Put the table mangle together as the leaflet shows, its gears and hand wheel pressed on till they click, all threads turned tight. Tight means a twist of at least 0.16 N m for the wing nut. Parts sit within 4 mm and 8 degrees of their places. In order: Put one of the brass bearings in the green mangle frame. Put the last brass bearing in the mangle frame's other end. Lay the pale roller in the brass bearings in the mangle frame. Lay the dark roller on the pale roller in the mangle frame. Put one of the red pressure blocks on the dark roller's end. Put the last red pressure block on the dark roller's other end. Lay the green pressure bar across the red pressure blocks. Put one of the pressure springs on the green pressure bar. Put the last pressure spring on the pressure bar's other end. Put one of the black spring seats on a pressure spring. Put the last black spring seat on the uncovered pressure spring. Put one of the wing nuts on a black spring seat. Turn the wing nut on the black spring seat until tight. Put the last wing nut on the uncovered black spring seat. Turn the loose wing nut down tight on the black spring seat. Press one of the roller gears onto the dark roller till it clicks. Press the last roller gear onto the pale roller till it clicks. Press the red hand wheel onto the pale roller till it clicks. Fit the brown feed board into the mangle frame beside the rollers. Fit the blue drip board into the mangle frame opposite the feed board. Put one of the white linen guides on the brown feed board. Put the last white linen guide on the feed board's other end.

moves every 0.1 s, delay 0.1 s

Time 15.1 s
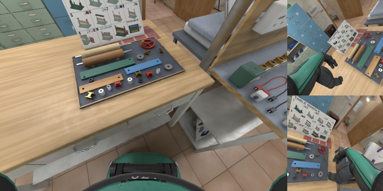C557 R521521351500600500501500600038t520520625i521573625m504573625r485634608l462623585e589506288 L407499321501600501500501400037t520480624i521428625m504427625r484366608l461376584e376514249 E500546

R500479500e498476493 L500478500e501478497
R500478500e498476493 L500478500e501478498
R500479501e498476494 L501478501e502478498
R500480501e498478494 L501480501e501481498
R500481500e498480495 L500481500e502482500
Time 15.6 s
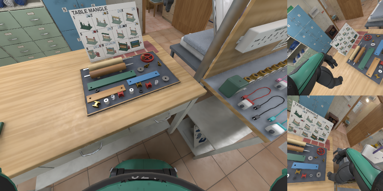C553 R521523357500600500501500600038t520520625i521573625m504573625r485634608l461624585e588507291 L407502327501600501500501400037t520480624i521428625m504427625r484366608l461377585e377516254 E500546

R500483500l500501498e499482496 L500483500e501484500
R500482500e498480496 L500482501e502482500
R500479500e498478495 L500480501e502481501
R500480500l499502497e498479496 L500480500e502481501
R500480501e497478496 L500479500e502481502
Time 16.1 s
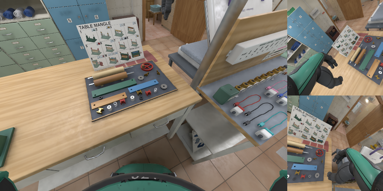C551 R521525362500600500501500600038t520520625i521573625m504573625r485634608l462623586e586508292 L407504331500600501500501400037t520480624i521428625m504427625r484366608l461377585e378518259 E500546

R500480501e498477496 L500479501e503481503
R500484501e499479496 L500483501e502483501
R500489501e500484497 L500489501499500500500e501487500
R500495501499500500500e500493499 L500495501e502495502
Re500498500 Le503501504
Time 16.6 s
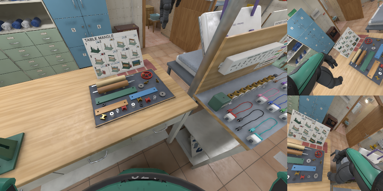C549 R520529366500600500501500600038t520520625i521573625m504573625r485634608l462623585e585510295 L407507336500600500500500400037t520480624i521428625m504427625r484366608l461377585e379522263 E500546

hold
hold
hold
hold
R500498499500500501500
